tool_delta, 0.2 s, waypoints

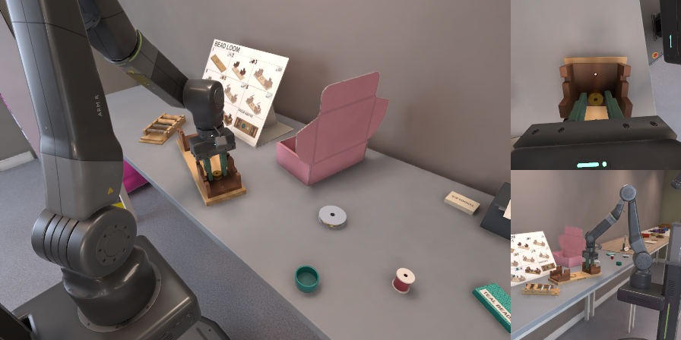R -124 467 622, 0 100 0, -87 0 -49, 33. Base. Camera 514, -2 59 80, 100 3 0

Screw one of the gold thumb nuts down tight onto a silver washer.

R500500499500500445500 B500501500
